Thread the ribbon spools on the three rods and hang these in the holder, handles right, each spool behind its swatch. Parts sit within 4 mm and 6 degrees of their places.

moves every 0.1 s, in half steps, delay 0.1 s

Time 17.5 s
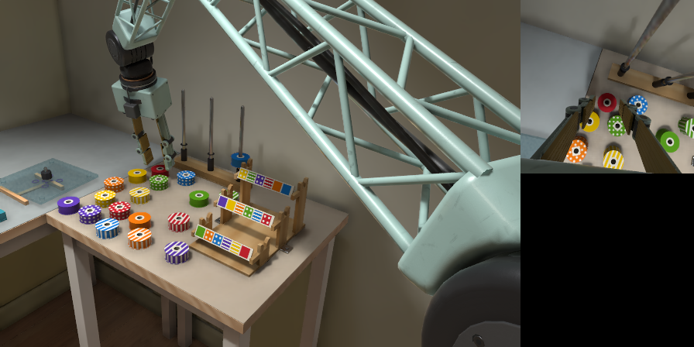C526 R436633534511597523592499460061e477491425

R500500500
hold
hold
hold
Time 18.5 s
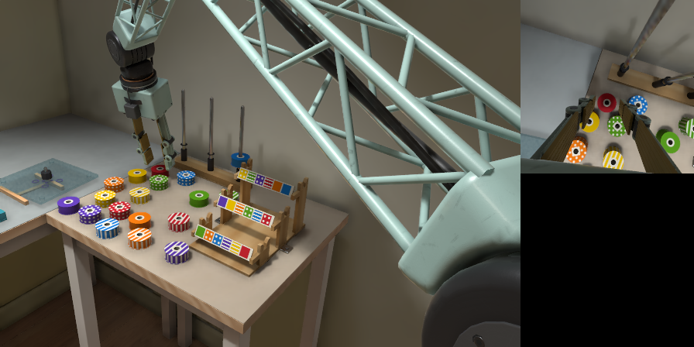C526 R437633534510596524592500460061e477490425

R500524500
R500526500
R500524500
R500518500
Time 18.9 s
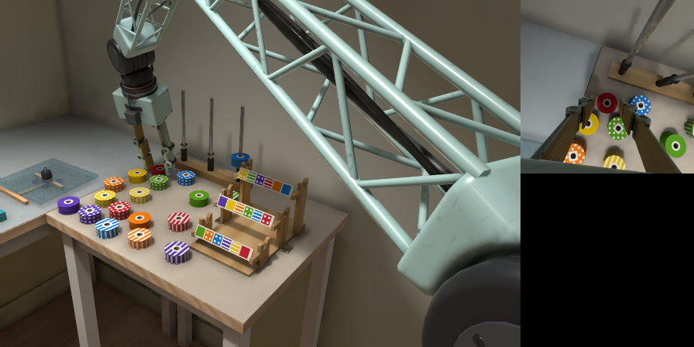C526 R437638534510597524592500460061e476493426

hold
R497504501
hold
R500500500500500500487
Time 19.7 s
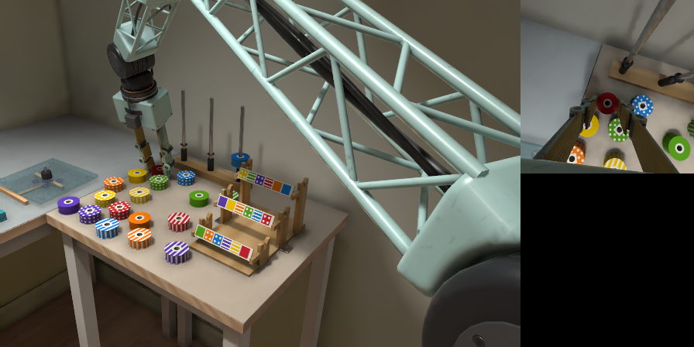C526 R437640534510596524592500460050e476494426

R500500500500500500496
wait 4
R498500499
hold
hold
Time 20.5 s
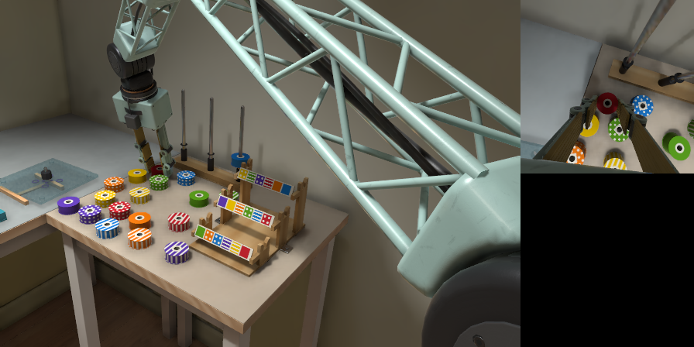C526 R436640534510596524592500460049e476494426

hold
R500486500
R500468500
R502440501
R503418503
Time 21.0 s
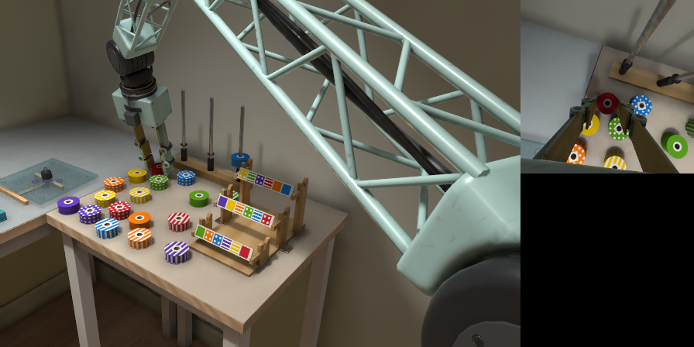C526 R436637534510596525592500460049e476492426

R507400505
R512394509496498499500
R513392511
R514390514
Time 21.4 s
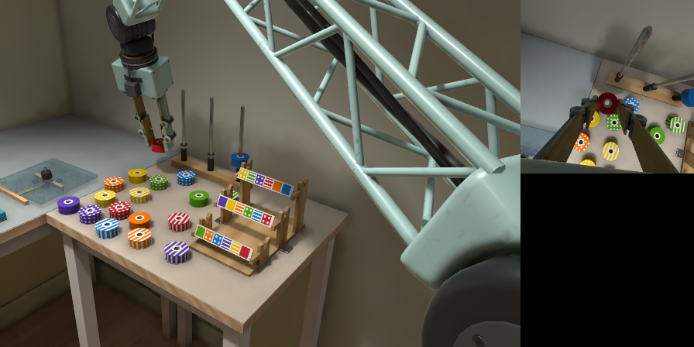C526 R438616535510596525592500461049e480480422

R514392514
R515394517500498500500
R520398521
R527404530
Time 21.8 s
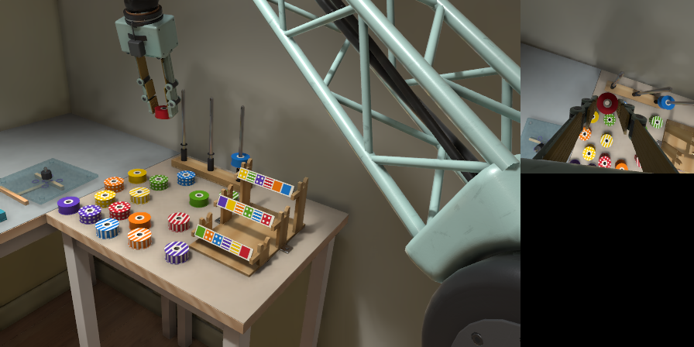C526 R441593538510597524593500462049e484470419

R536432545
R543462554498498499500
R537488547
R523502533
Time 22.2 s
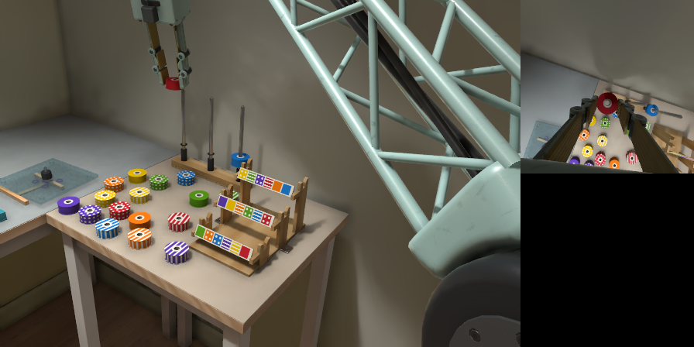C526 R448576546509597523593500463049e489471422

R510504517
hold
R500500500503500499500
R501500498
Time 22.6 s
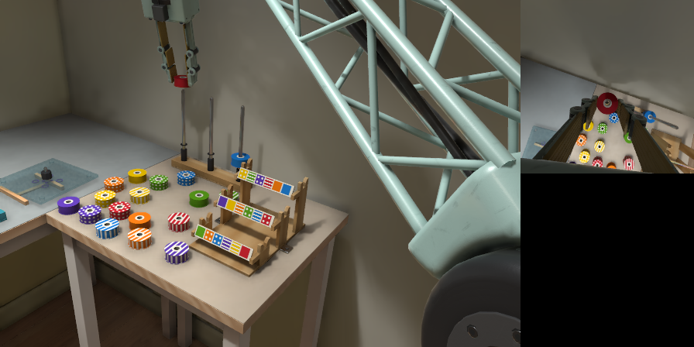C526 R451577551509597523593500463049e491475425

hold
hold
R499508502
R500516500
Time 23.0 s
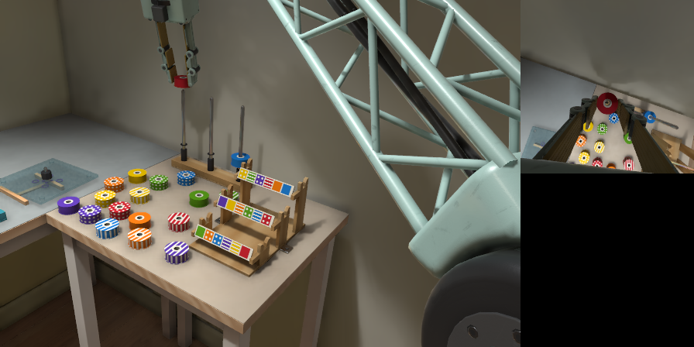C526 R451577551509597524593500463049e491474424

R502524501
R502524501
R500530500
R500538500
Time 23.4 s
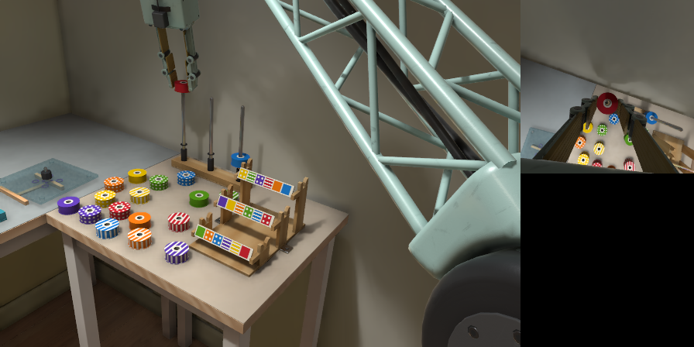C526 R452581551509597524593500463049e491475425

R500554500
R500570500
R500582500
R498586499
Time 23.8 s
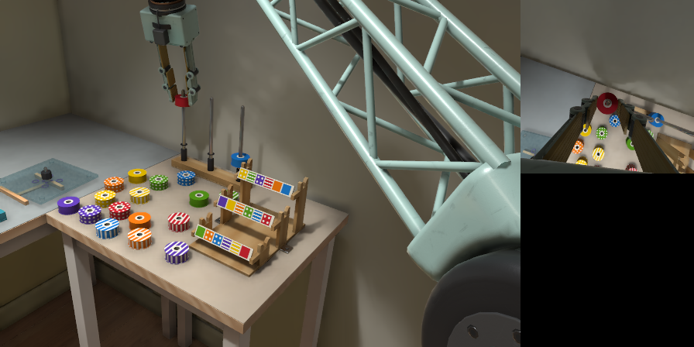C526 R452593551510597523593500463049e490479427

R498588499
R500584500
R500572500
R500558500
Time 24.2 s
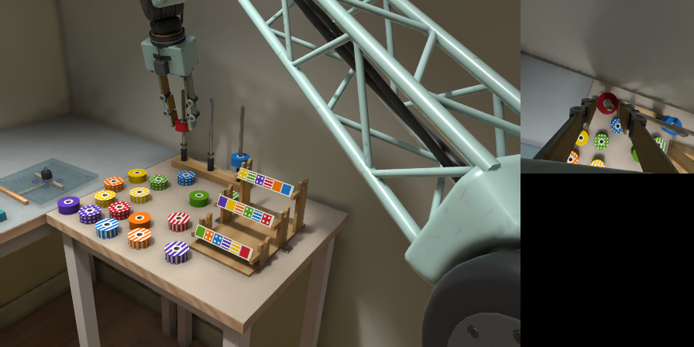C526 R451611551510597523593499463049e488488430

R501538498
R500522500
R500508500
hold
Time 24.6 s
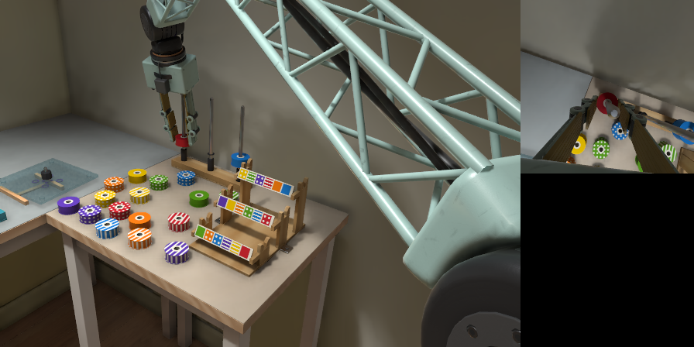C526 R452621551510597524593500463049e488492432

hold
R500500500500500500515
hold
hold
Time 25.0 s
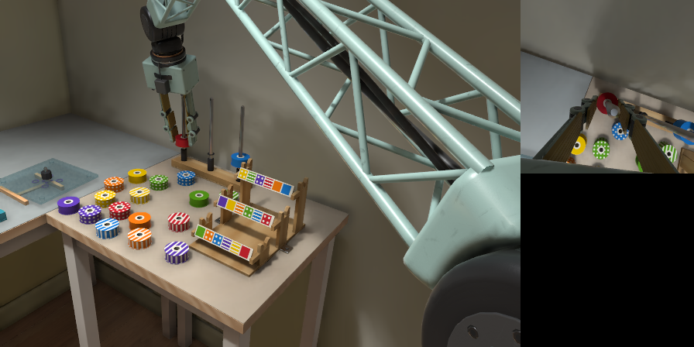C526 R451621551509597524593500463050e488493432

hold
hold
hold
hold
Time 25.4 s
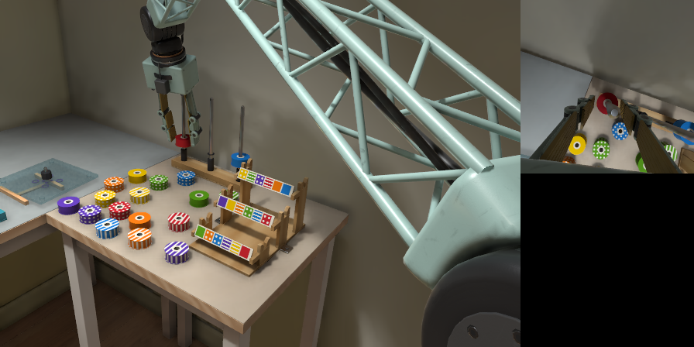C526 R451621551509597524593500463064e488493432

hold
R496500490
R491500475
R482500452
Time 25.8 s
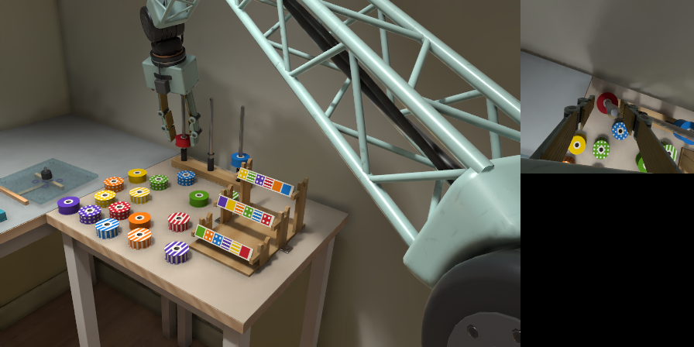C526 R451621550509597524593500463065e488492431

R475498432500500500496
R472500414497502501500
R476500404496504500500
R482504400493506501500
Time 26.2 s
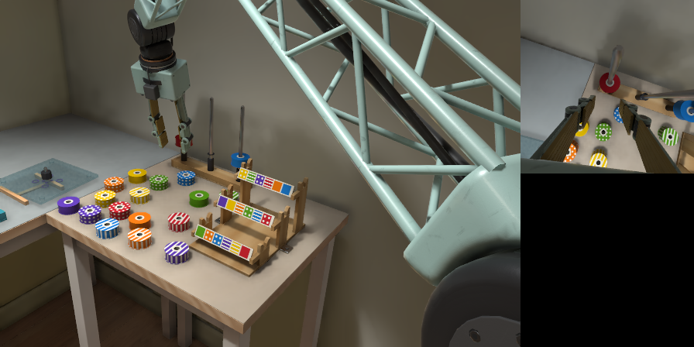C526 R446621536509596525593501463061e484480424

R485504397491506501500
R491504398491504501500
R489506397491504501500
R491504399491506501500
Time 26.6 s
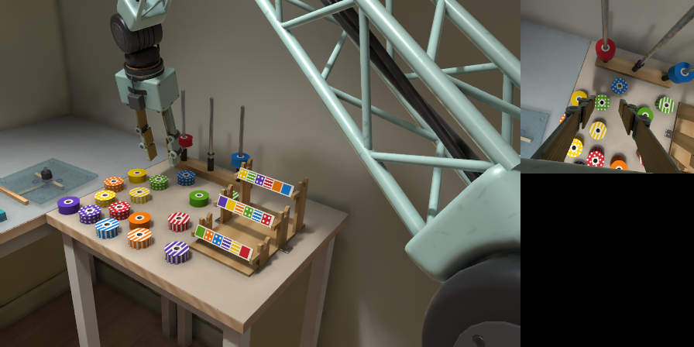C526 R443622514508597522592501460061e481466415

R491506399491506501500
R489506397491504501500
R489506399491504501500
R491508399489506500500
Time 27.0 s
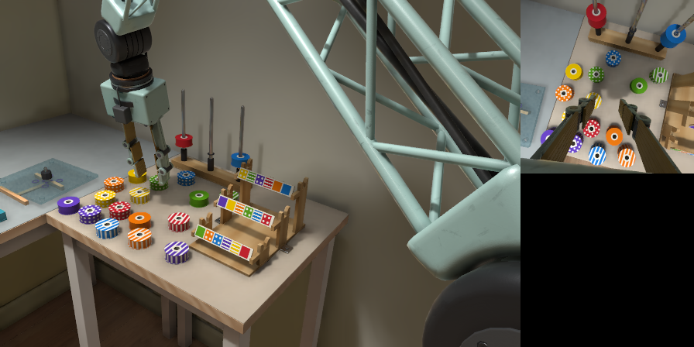C526 R441623492508598520590502457061e478456406

R492512406491506501500
R493528426490504503500
R494542450491504501500
R499542476
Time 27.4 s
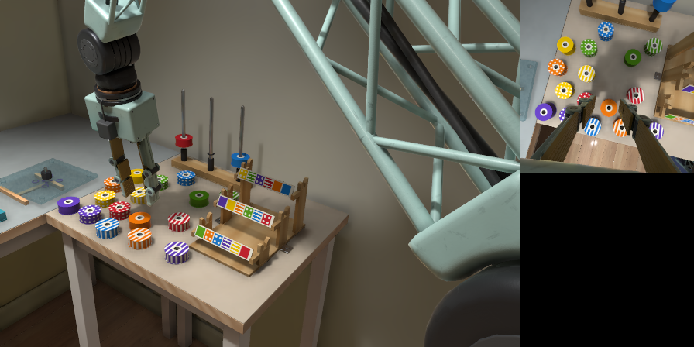C526 R438627472507598516589502454061e475451399

R499530491496502500500
R501516498
R500506500497500501500
hold
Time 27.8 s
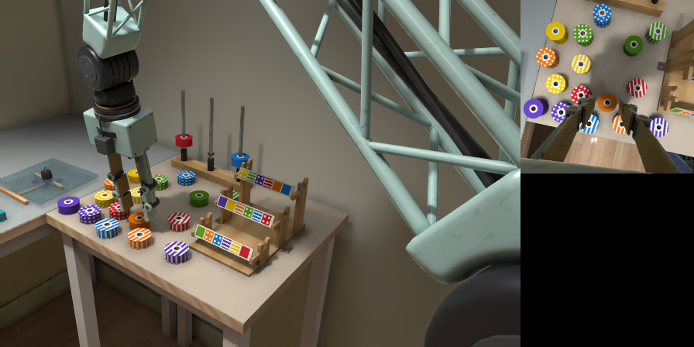C526 R438634468507599513588500452061e473454401

hold
R500508500
R500514500
R499522502
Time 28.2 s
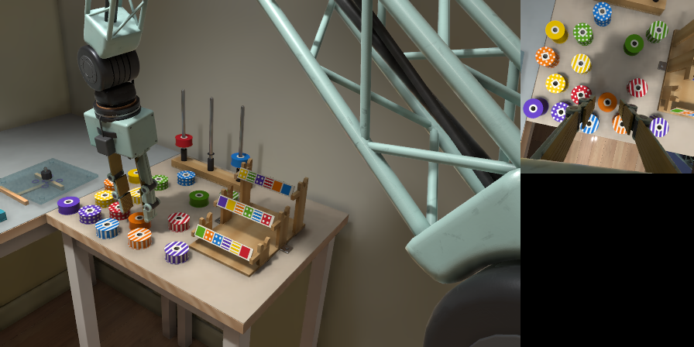C526 R438634468507599512588500452061e473455401

R500526500
R500524500
R500518500
R500508500
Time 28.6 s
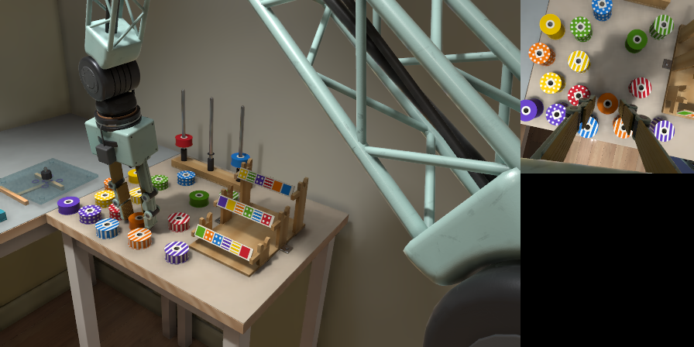C526 R438639468507599512588500452061e471458403

hold
hold
R500502500498500499487
hold
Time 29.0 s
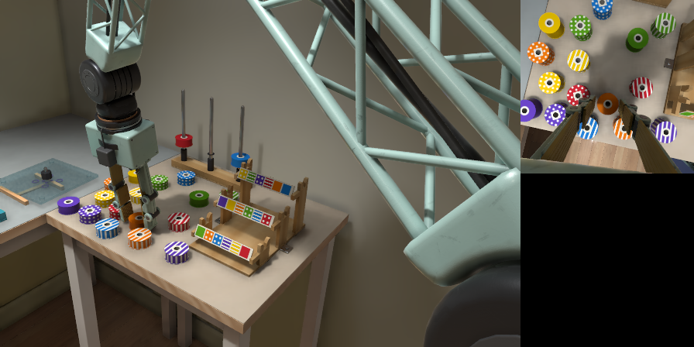C526 R438640468506599513588500453061e471459404

hold
hold
hold
R500500500500500500497
hold
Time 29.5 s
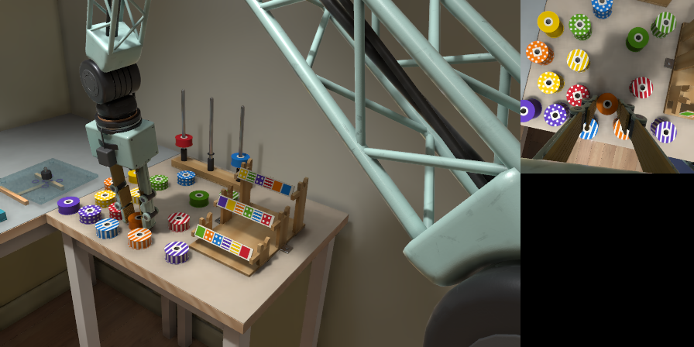C526 R438640468507599512588500452049e471459404

hold
R500488500
R502470501
R505444504500502500500
R511426511
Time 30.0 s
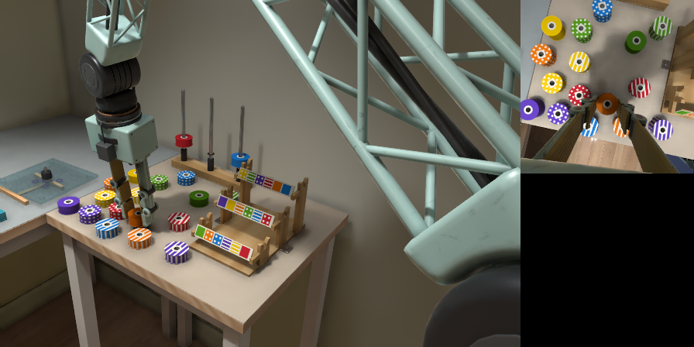C526 R438636469507599512588500452049e472457403

R526420526500502500500
R544424541
R557430553498504499500
R561432557
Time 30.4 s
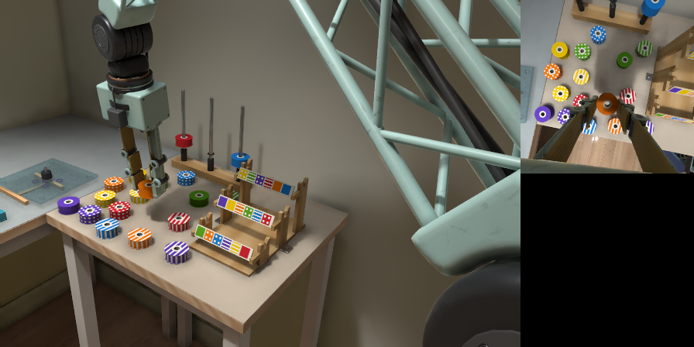C526 R445619475506599512587500451049e480447399

R561434559
R561436559501502498500
R561436557501504498500
R563436557501504498500
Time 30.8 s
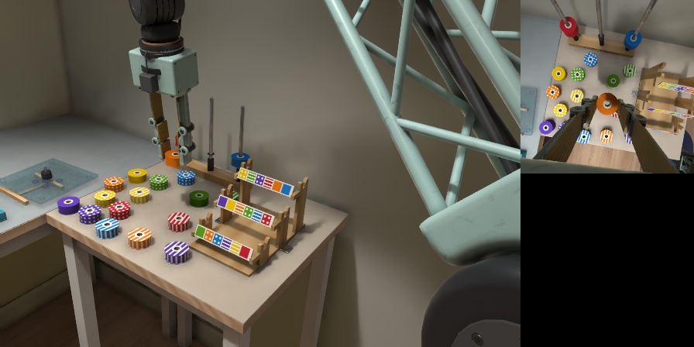C526 R459604488506599511586500449049e492441401

R562436559
R561434559501502498500
R559434556501504498500
R561438559
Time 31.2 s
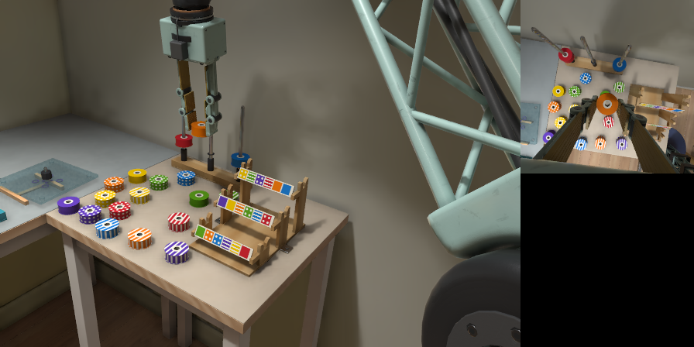C526 R473590500507599511585500448049e503437403

R565444563503502499500
R567454565503504499500
R562472566
R555488563501502498500
